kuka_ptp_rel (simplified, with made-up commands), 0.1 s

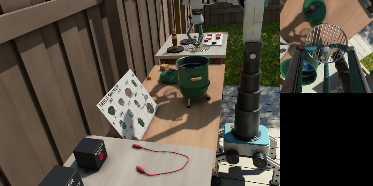R joints 82 49 -77 129 -94 98 65, 345 -125 1032, 5 0 -100, -97 -24 -5, 16, tips 0 -14 198, 13 8 199, -13 7 198. Torso joints 421. Base. Camera 124 1516 1578, 35 -81 -47, -94 -32 -14

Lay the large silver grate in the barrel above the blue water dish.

PTP_REL {A1 0.95, A2 -4.47, A3 -0.64, A4 -2.01, A5 0.43, A6 0.35, A7 3.74}
GRIP(1.1)
